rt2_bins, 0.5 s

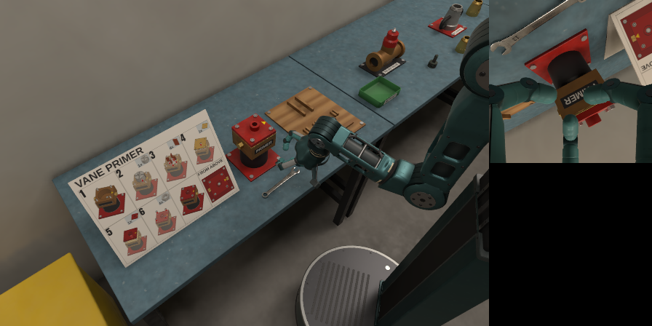R 425 -103 125, 68 -21 -70, 73 19 66, 34, tips 0 -26 137, 21 12 136, -22 13 137. Base. Camera 288 567 950, 23 -57 -78, -93 -35 -2

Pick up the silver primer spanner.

0 127 131 112 180 127 77 196 128 128 128 128 128 128 128 128 128 128 128 128
